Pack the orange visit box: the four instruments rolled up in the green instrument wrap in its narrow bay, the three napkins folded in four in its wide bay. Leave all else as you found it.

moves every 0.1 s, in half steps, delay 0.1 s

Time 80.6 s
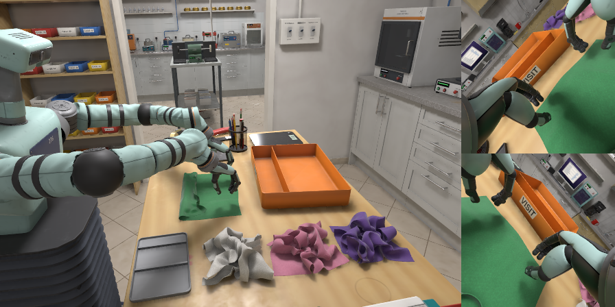C525 R493622454498600505595500532024t513521604i518558605m504558605e435564379 L489622492499600494400500505024t513479604i518442605m504442605e411587547

R510518496493502497500 L510518508507498500500
R505518497496502498500 L503518505504498500500
R501516497 L501516502
R499512498 L500512500
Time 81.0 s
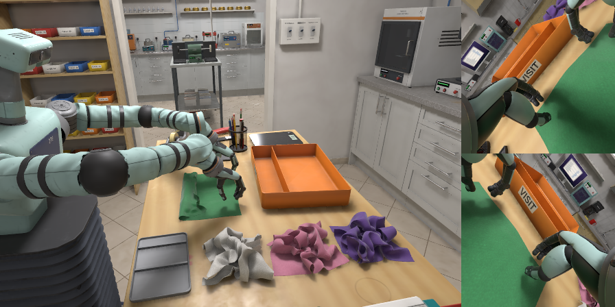C525 R496627452499600500595501531024t513521604i518558605m504558605e436566382 L492627494500600500400500504024t513479604i518442605m504442605e412588545

R499508498 L497508499
L497502499
hold
hold
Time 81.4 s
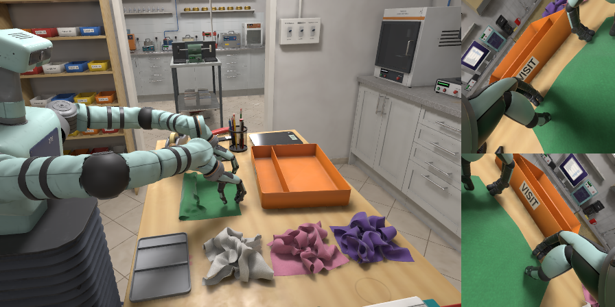C525 R496629452500600500595500531024t513521604i518558605m504558605e436567383 L492629494500600500400500503024t513479604i518442605m504442605e412590544

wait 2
R497500499 L498500501
R497504499 L498504501
R498506501 L497504499
R498506501 L497504499
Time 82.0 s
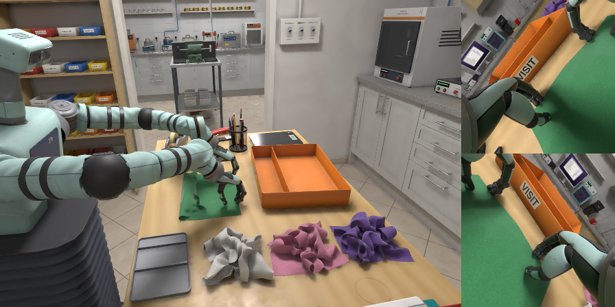C525 R497630452500600500595500531024t513521604i518558605m504558605e436568383 L492630494500600500400500503024t513479604i518442605m504442605e412590544

hold
hold
R494500499t500503500i500498500m500497500 L496498500t500498500i500501500m500502500
R493500497t500505500i500495500m500495500 L493498500t500496500i500504500m500504500
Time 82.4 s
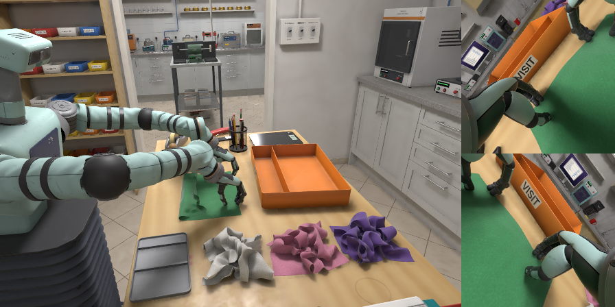C525 R497631452500600500595500531024t513521604i518558605m504558605e436568383 L492631494500600500400500503024t513479604i518442605m504442605e412591544

R493500497 L493498500
R492500498t500504500i500495500m500495500 L493498500t500496500i500504500m500504500
R491500496t500504500i500495500m500495500 L493498500t500497500i500504500m500504500
Rt500504500i500495500m500495500 L493498500t500497500i500504500m500504500
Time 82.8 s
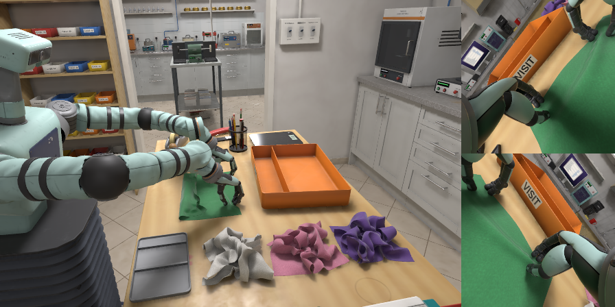C525 R495631452500600500595500531013t513526604i518552605m504552605e436568382 L491631494500600500400500503015t513474604i518446605m504447605e411591545

R493500497t500504500i500495500m500495500 L493498500t500497500i500504500m500504500
R492500495t500504500i500495500m500495500 L493498500t500497500i500505500m500504500
R492500495t500504500i500494500m500495500 L493498500t500496500i500505500m500504500
Rt500505500i500494500m500495500 L493500500i500505500m500505500
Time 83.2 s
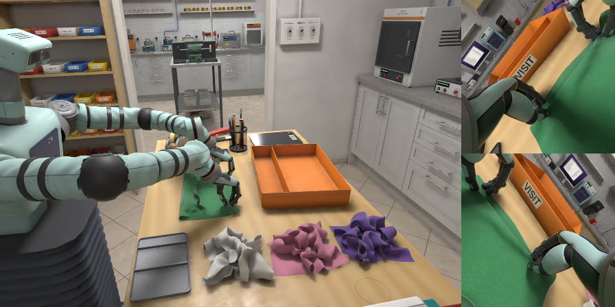C525 R494631452500600500595500531003t513531605i518547606m504546606e436568381 L490631494500600500400500503007t513471604i518450606m504452605e411591546

R495500496t500505500i500493499m500495500 Lt500496500i500506500m499505500
Rt499505500i499493498m500494500 L497500502500500500500t500496500i500506500m499505500
Ri499496499m500497499 Li500507499m500505500
R499502498500500500500t501513496i499491497m500495497 L498500501t499496500i499507498m500505500
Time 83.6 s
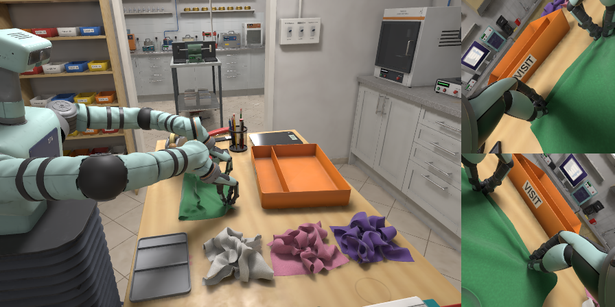C525 R494630452500600500595500531000t513531606i518543606m504542607e436568381 L489631494500600500400500504000t513467604i518455606m503458605e411591546

Rt502522491i498486494m500492495 Lt499496500
Rt503527488i497482492m500490495 Lt499495500
Lt500494500
Lt500493498i500504499m501503499
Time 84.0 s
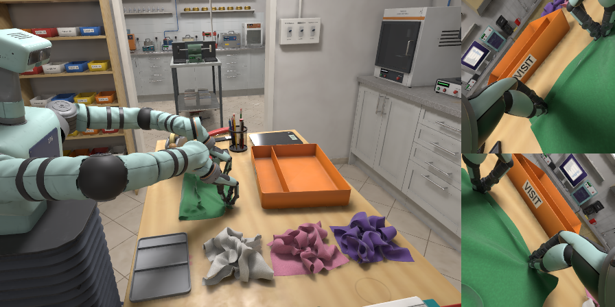C525 R494631452500600500595500531000t512534605i519541605m502540605e436568381 L489630494500600500400500504000t513466606i518459605m503461606e411591546

Rt503525489 Lt501485494i499510496m501505497
Lt502476490i497516492m501508496
Lt503475489i497517491m501508495
Rt504526489 Li496516492
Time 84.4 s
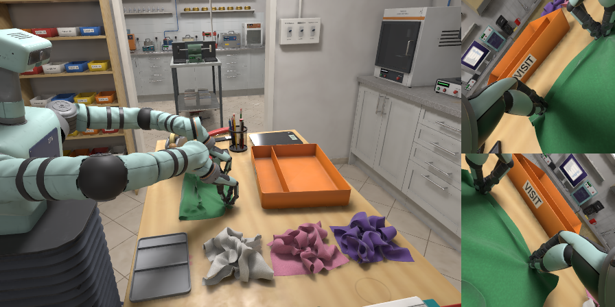C525 R494631452500600500595500531000t512534605i519541605m502540605e436568381 L489631494500600500400500504000t512461604i519460605m504463605e411591546

hold
hold
Ri497484492
Lt504481491
Rm503491496
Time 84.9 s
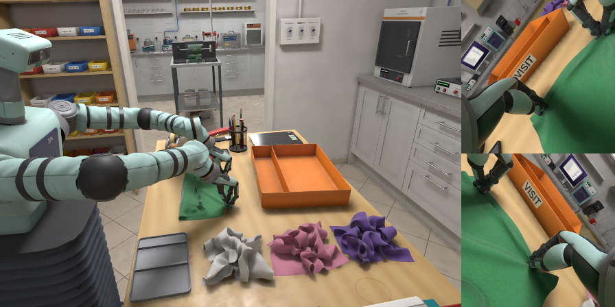C525 R494631452500600500595500531000t511534605i518540605m502540605e436568381 L489631494500600500400500504000t511459604i518461605m503463604e411591546

hold
hold
R496498498 L499494498
R496494500 L498490497
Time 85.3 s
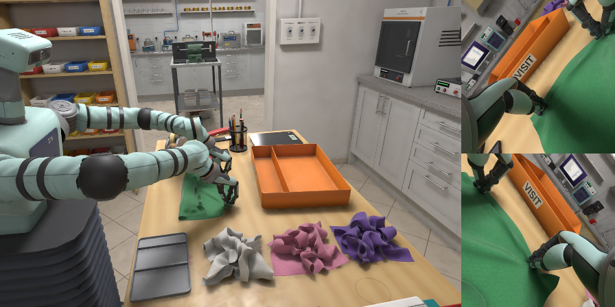C525 R494630452500600500595500531000t511535605i518541605m501541606e436568381 L489631495500600500400500503000t511459604i518461605m503463604e411591546

R494488502 L494484494
R489482502 L491480494m502506497
R489478502m503490494 L491480496
R488478500 L489480498
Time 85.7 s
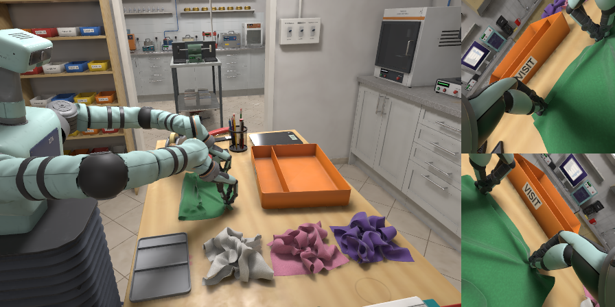C525 R493629452500600500595500531000t511535605i518539605m501541607e435566381 L489629494500600500400500503000t511459604i518461605m503463604e411590546

R489480498 L487482499
R489482498 L489482498t501504501i499498501m501495501
R487482499 L489482498
R487482499 L487482499t501504500i500498500
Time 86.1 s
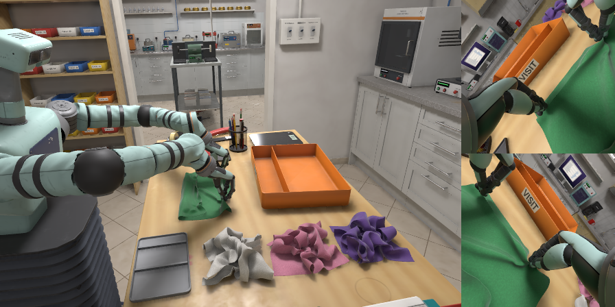C525 R491625452500600500595500531000t511536605i518539605m503542607e435564380 L487625493500600500400500503000t511460604i518460605m503463605e410588548

R489486498 L487484499m500497501
R492488498 L490488499t500503500i501500500m499497501
L494492499t500502500
hold
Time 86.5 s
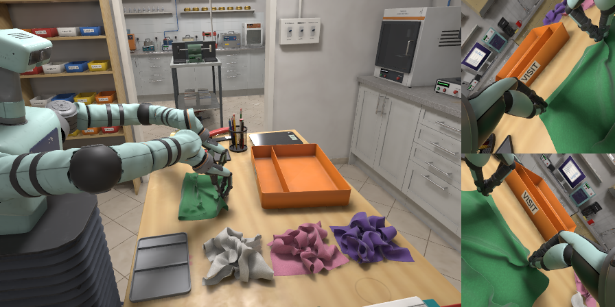C525 R489622452500600500595500531000t511536605i518540605m503542607e434562378 L485622493500600500400500503000t512462604i518458605m503461605e410586549

R497498499
Lt499501500
hold
Lm499497501
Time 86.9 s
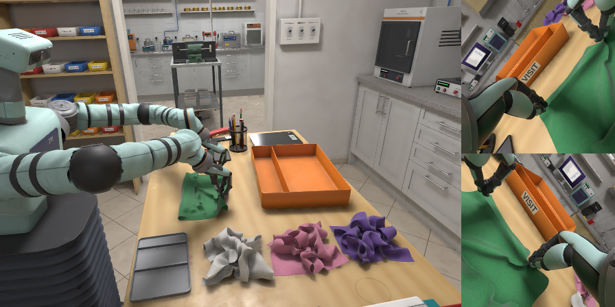C525 R489622452500600500595500531000t511536605i518540605m503542607e434561378 L485622493500600500400500503000t511461603i519458606m503460605e410586549

Li501500500
hold
Lt499502499
Li500499500
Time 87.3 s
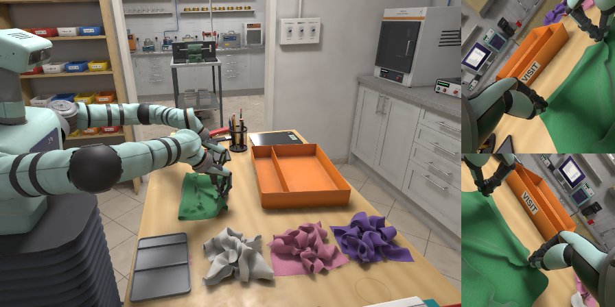C525 R489622452500600500595500531000t511536605i518540605m503542607e434561378 L485622493500600500400500503000t511461603i520458605m502460605e410586549

Lt499501499
Lt500499500i500499500
R497496499 L497496499
R494490499499500498500 L494490499
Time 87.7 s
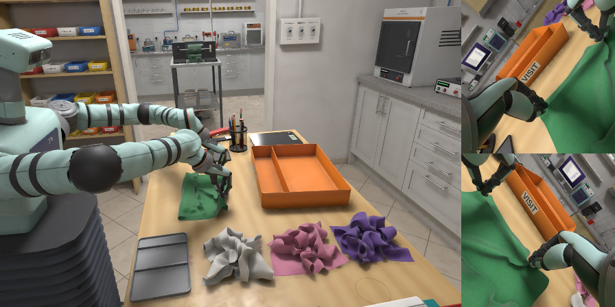C525 R489622452500600500595500531000t511536605i518540605m503542607e434561378 L485622493500600500400500503000t510463602i519460605m502458605e410586549

R490484499 L489484498499500498500
R485478498501500497500 L485478498t500499499m500501500
R482474497 L482476497501500497500
R480474499501500497500 L482474497
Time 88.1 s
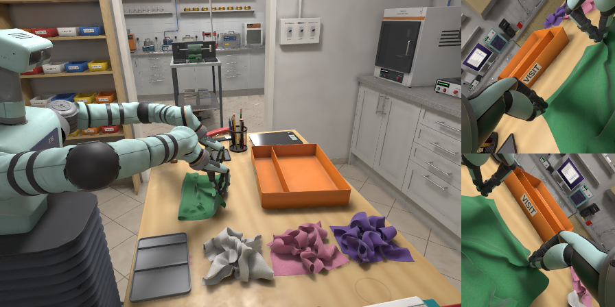C525 R487619451502600500595498531000t511536605i518540605m503542607e434560377 L483619493501600500400501503000t510463602i519460605m502458606e410585550

R479476497501500497500 L481476496501500497500
R481478496501500497500 L479476497
R481478496 L479478497501500497500
R477480498499500498500 L479480497
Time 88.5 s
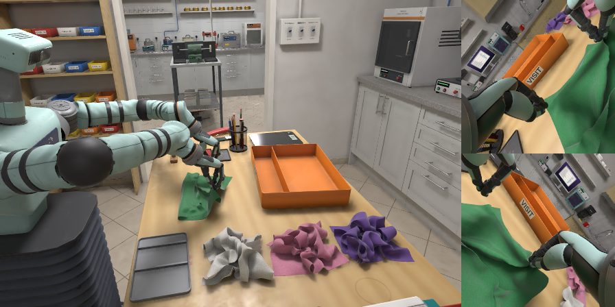C525 R483614451504600501595496531000t511536605i518540605m503542607e432556375 L479614492504600500400504504000t510463602i519460605m502458606e409583552

R477482498501500497500 L479482497501500497500
R476484496501500497500 L476484496
R476484496 L476484496m501501499
R475486497499500498500 L476486496499500498500
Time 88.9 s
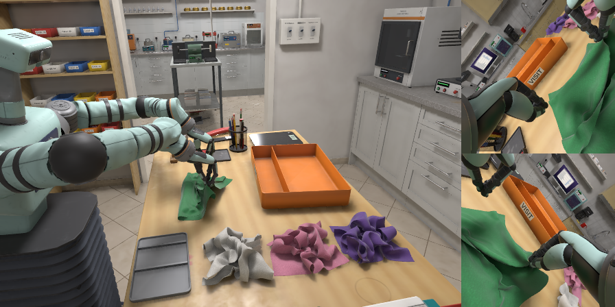C525 R479611450506600501595494531000t511536605i518540605m503542607e431553373 L474611491505600501400505504000t510463602i519460605m502458606e407581554

R473486496501500497500 L475486497501500497500
R473486496501500497500 L472486497
R473488496 L471488495499500498500
R472490497499500498500 L472490497501500497500
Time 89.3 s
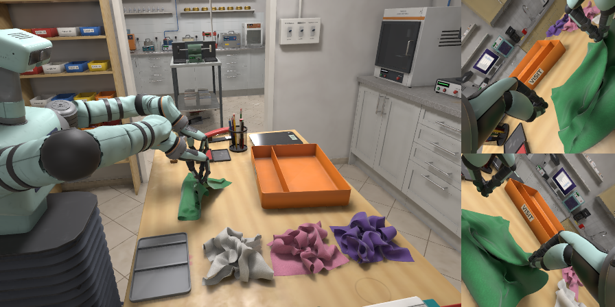C525 R473609450508600501595492531000t511536605i518539605m503542607e429551371 L469609491507600501400507504000t510463602i519460605m503458605e406579556

R472492497 L472490497
R476494496 L476492496
R482494497502500499500 L483494496500500500500
hold
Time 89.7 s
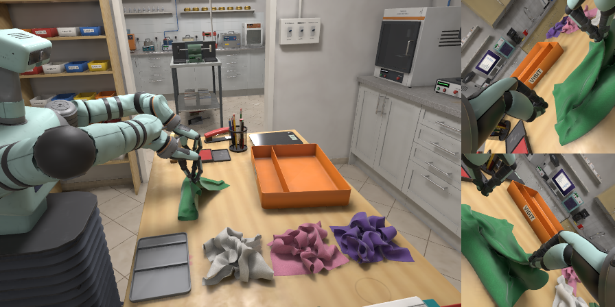C525 R468607449509600501595491531000t511536605i518539605m503542607e428549369 L464607490508600501400508504000t510463602i519460605m503458605e405577558

R497498499500500500500
R497498499 L497498499
hold
hold
hold
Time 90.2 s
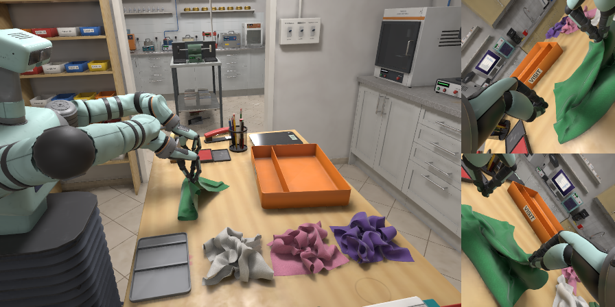C525 R468607449509600501595491531000t511536605i518539605m503542607e428549369 L463607490508600501400508504000t510463602i519460605m503458605e405577558

hold
L508502497500504500500i501498501m500501500
L519506493499508503500t500502500i501496501m499498500
L529512486500512504500t500512502i502488503m500490501
L536516482502516506500t500521501i501480501m499482501
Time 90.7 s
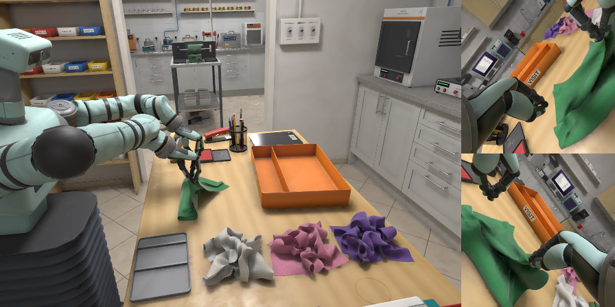C525 R468607449509600501595491531000t511536605i518539605m503542607e428549369 L466608489507600500400507507000t510463602i520458605m502458606e405578557

L539518482500518507500t500520501i500482501m500486500
L536518482500518507500t501512500i499487499m501489499
L531518485500518507500i498495498
L525520487499516506500i498499499
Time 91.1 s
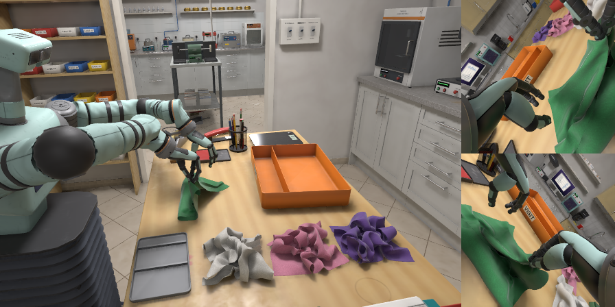C525 R468607449509600501595491531000t511536605i518539605m503542607e428549369 L475614485500600501402500521032t511484603i520438607m502440605e409582551

L521520489500512504500
L518520491501510502500t501499501i499500500
L515520490500506500500
L513520491i499501499m501500500
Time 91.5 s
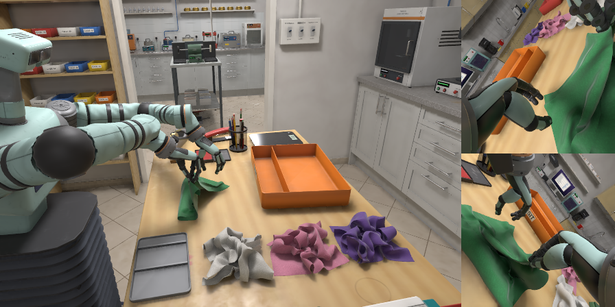C525 R468607449509600501595491531000t511536605i518540605m503542607e428549369 L480619483497600501405497530034t512484604i518438606m503438605e411585546

L513520491
L510520494
L508520495
L507520496
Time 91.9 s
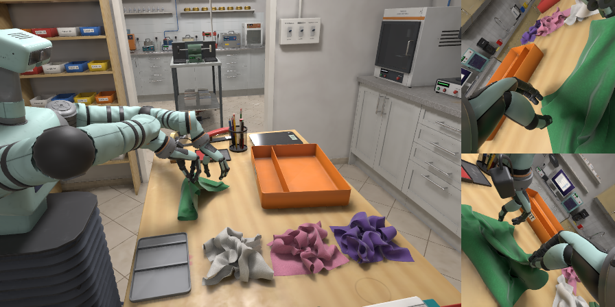C525 R468607449509600501595491531000t511536605i518540605m503542607e428549369 L483623481497600501405497530032t512483604i518439605m504438605e413588543

L502518496t501500500
L499512498
hold
L497498499
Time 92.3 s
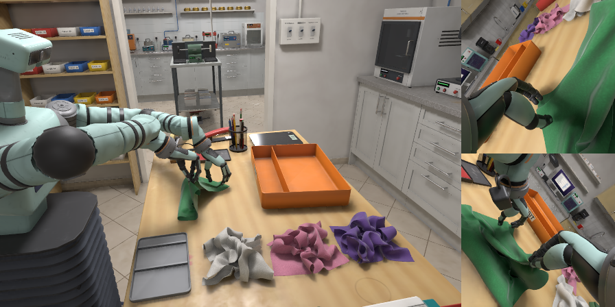C525 R468607449509600501595491531000t511536605i518540605m503542607e428549369 L484628480497600501405497530032t513483604i518439605m504438605e413591542

hold
hold
L498498501
L498502501
L498504501
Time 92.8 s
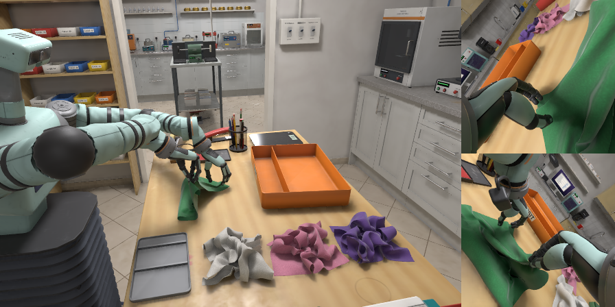C525 R468607449509600501595491531000t511536605i518540605m503542607e428549369 L484628480497600501405497530032t513483604i518439605m504438605e413591542

L496506500
L496506500
L498506501500498500500
L498504501
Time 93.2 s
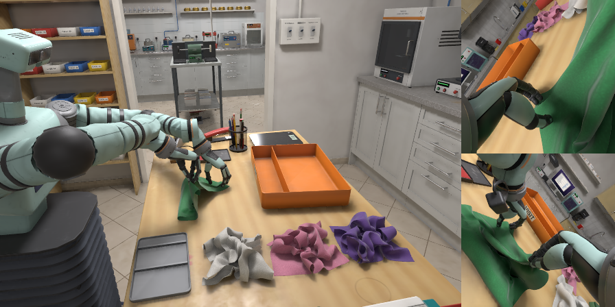C525 R468607449509600501595491531000t511536605i518540605m503542607e428549369 L484630481497600501405497530032t513483604i518439605m504438605e412592542

hold
L497500499
hold
Lm499500500
hold
Lt500498500i500502500m500502500
Lt500495500i500504500m500504500
hold
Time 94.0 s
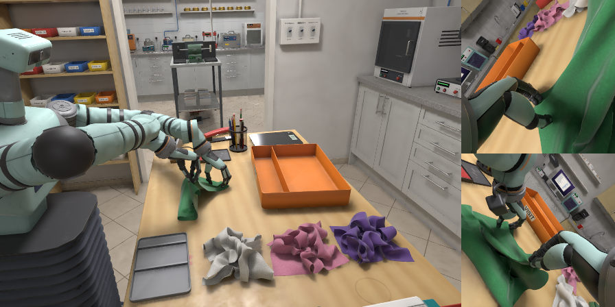C525 R468607449509600501595491531000t511536605i518540605m503542607e428549369 L484631480497600501404497529030t513482604i517439605m503439605e412592542

Lt500496500i500504500m500504500
Lt500496500i500504500m500504500
Lt500496500m500504500
Lt500496500i500503500m500504500
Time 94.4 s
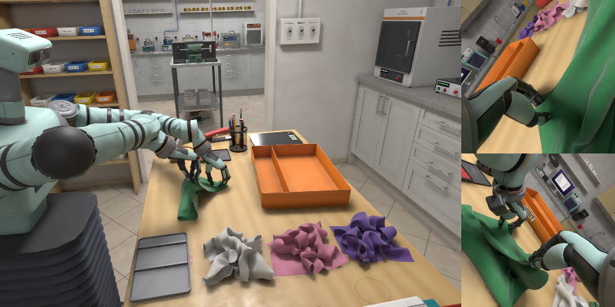C525 R468607449509600501595491531000t511536605i518540605m503542607e428549369 L484631480497600501404497529020t513477604i517444605m503445605e412592542

Lt500496500i500503500m500504500
Lt500496500i500503500m500504500
Lt500496500i500503500m500504500
Lt500496500i500503500m500504500
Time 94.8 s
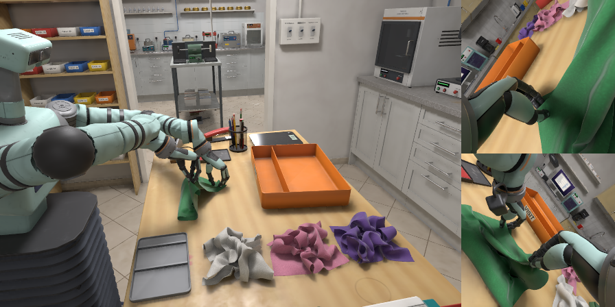C525 R468607449509600501595491531000t511536605i518540605m503542607e428549369 L484631481497600501404497529012t513473604i517447605m503449605e412592542

Lt499496500i500503501m500504501
Lt499496500i500503501m500504501
Lt500495500i500504500m500505500
Lt500495500i500506500m500506500
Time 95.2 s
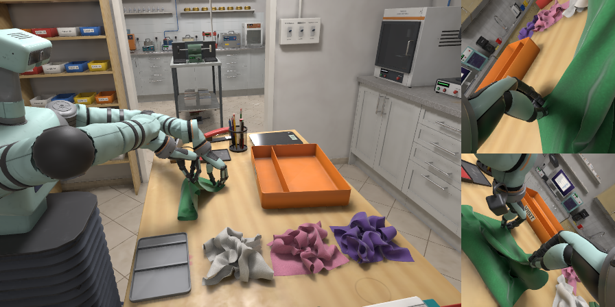C525 R468607449509600501595491531000t511536605i518540605m503542607e428549369 L484630480497600501404497529004t512469605i517451606m503454606e413592542

Lt500494500i500507500m500506500
Li500502499m500506499
Lt501492498i500506498m500503499
Lt501486496i500509497m501505498
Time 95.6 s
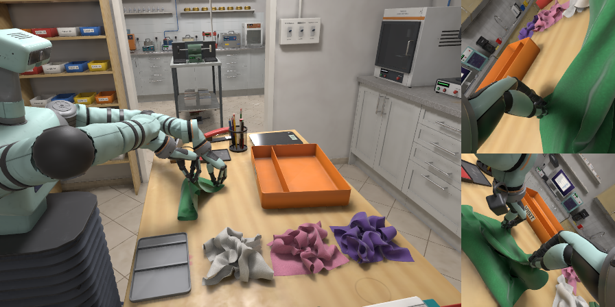C525 R468607449509600501595491531000t511536605i518540605m503542607e428549369 L484630481497600501404497529000t512467606i517455606m503459606e413592542

Lt502484495i500509497m501506497
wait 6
L497496502
L496490505500498500500
L494482506500496500500
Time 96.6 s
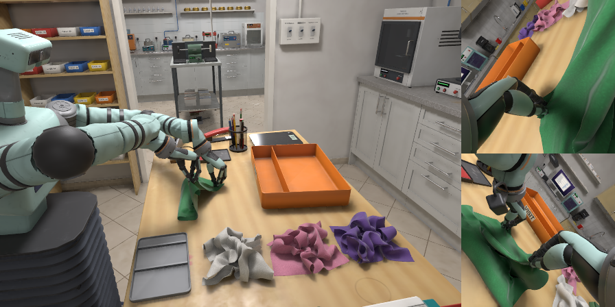C525 R468607449509600501595491531000t511536605i518540605m503542607e428549369 L484630481497600501404497529000t513466606i519456606m503459606e412592542

L492476510499494498500
L490476511501494497500
L490478511501494497500
L490478511499494498500
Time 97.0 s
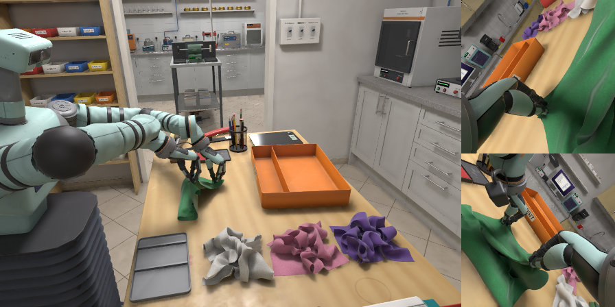C525 R468607449509600501595491531000t511536605i518540605m503542607e428549369 L483627482498600500403498526000t513466606i519456606m503459606e412590544

L489480512499494498500
L487480513499494498500
L486480516499494498500
L485480514501494497500
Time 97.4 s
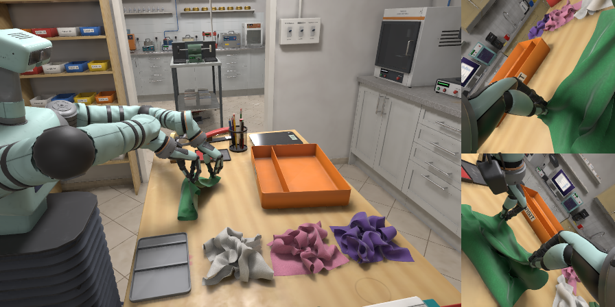C525 R468607449509600501595491531000t511536605i518540605m503542607e428549369 L481623485500600500402500521000t513466606i519456606m503459606e411588547

L484482515501494497500
L484484515499494498500
L484484515499494498500
L483484514502494499500
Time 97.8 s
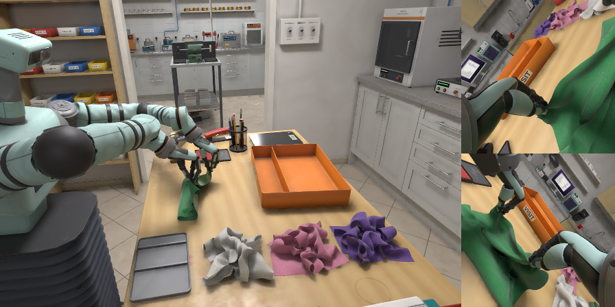C525 R468607449509600501595491531000t511536605i518540605m503542607e428549369 L478620488502600500401502517000t513466606i519456606m503459606e408587551

L483484514502494499500
L481484512499494498500
L480484510499494498500
L480484510501494497500
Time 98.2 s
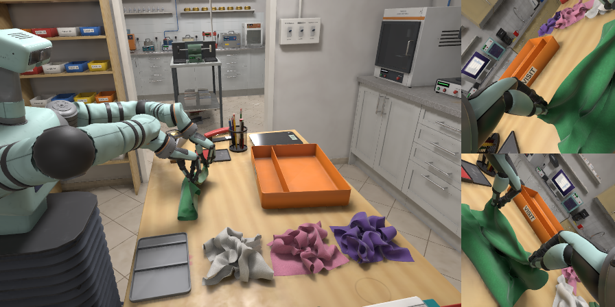C525 R468607449509600501595491531000t511536605i518540605m503542607e428549369 L475617491503600500401503512000t513466606i519456606m503459606e406585555

L480484510501494497500
L478486507499494498500
L478486507499494498500
L478486507501494497500
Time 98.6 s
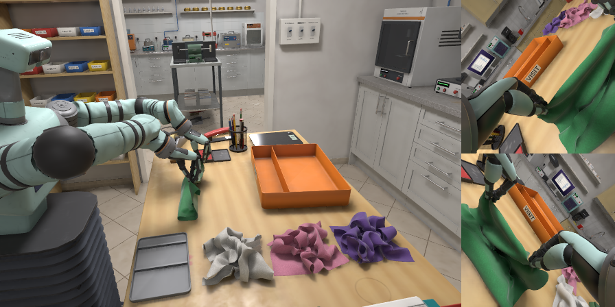C525 R468607449509600501595491531000t511536605i518540605m503542607e428549369 L471614494505600499400505507000t513466606i519456606m503459606e404583558

L477486505501494497500
L474488505501494497500
L474488505501496497500
L479488504499496498500
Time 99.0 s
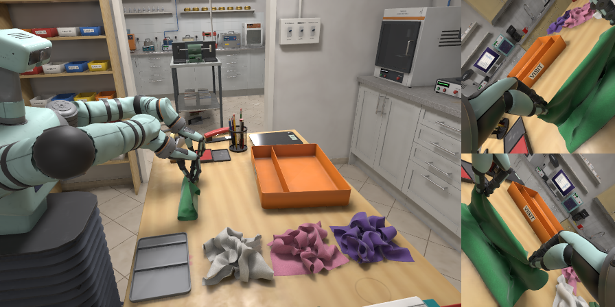C525 R468607449509600501595491531000t511536605i518540605m503542607e428549369 L466611495508600500400508502000t513466606i519456606m503459606e402581560

L485492502500496500500
hold
L497496499
L497496499
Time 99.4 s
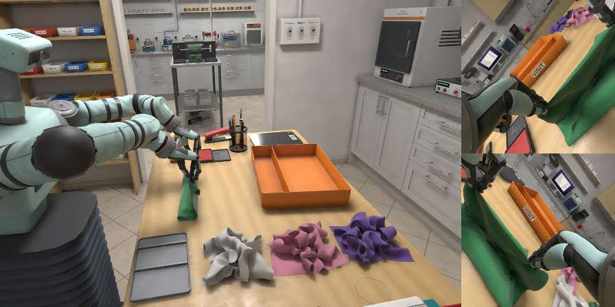C525 R468607449509600501595491531000t511536605i518540605m503542607e428549369 L463610496508600500400508500000t513466606i519456606m503459606e401579562

hold
hold
R493498497 L493498500
R486498497 L487498499
R481500496500498500500 L479498497500502500500
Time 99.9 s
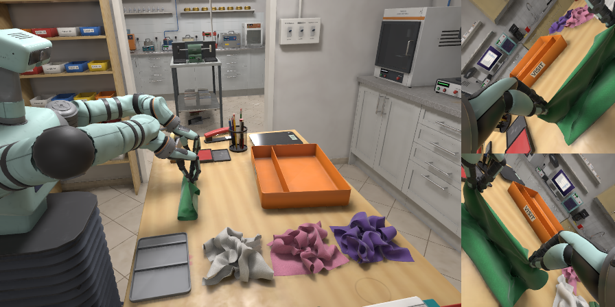C525 R467607449509600501595491531000t511536605i518540605m503542607e428549369 L463610496508600500400508500000t513466606i519456606m503459606e401579562

R477500493 L475500497
R474502493501498502500 L475502497500502500500
R473504496 L476502496500502500500
R476506496500498500500 L478504495500502500500
